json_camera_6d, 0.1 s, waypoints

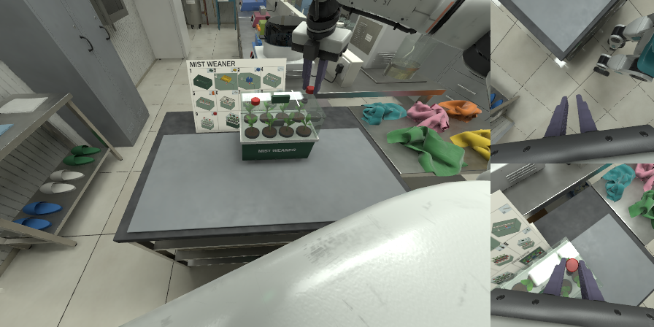R 217 -252 537, 23 39 89, 74 53 -42, 28. L -425 142 192, 0 62 78, 83 45 -35, 20. Base. Head -23 52. Camera 529, 0 -62 -78
{"right": {"position": [0.217, -0.252, 0.537], "rotation": [0.635, -0.755, 0.165, 0.738, 0.529, -0.420], "gripper": 0.028}, "left": {"position": [-0.425, 0.142, 0.192], "rotation": [0.565, -0.646, 0.514, 0.825, 0.446, -0.347], "gripper": 0.020}, "base": [0.000, 0.000, 0.000], "head": [-0.396, 0.899]}

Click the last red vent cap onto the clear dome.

{"right": {"position": [0.206, -0.239, 0.538], "rotation": [0.633, -0.755, 0.169, 0.740, 0.527, -0.417], "gripper": 0.000}, "left": {"position": [-0.426, 0.142, 0.192], "rotation": [0.566, -0.652, 0.505, 0.825, 0.446, -0.347], "gripper": 0.020}, "base": [0.000, 0.000, 0.000], "head": [-0.394, 0.899]}
